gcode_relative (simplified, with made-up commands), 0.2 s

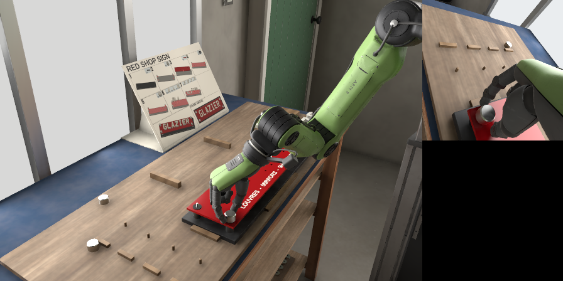R 488 -306 67, 0 0 -100, 82 -57 0, 6, tips -1 32 124, 30 60 125, 7 44 72, -10 42 64. Base. Camera 982 126 579, -63 -63 -45, -71 71 1

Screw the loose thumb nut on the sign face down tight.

G91 G1 X0.0 Y0.0 Z0.0 A0.0 B0.0 C0.0 S0.0
M100 (thumb) 9.0 9.6 -1.0
M100 (index) -4.9 -9.1 -2.3
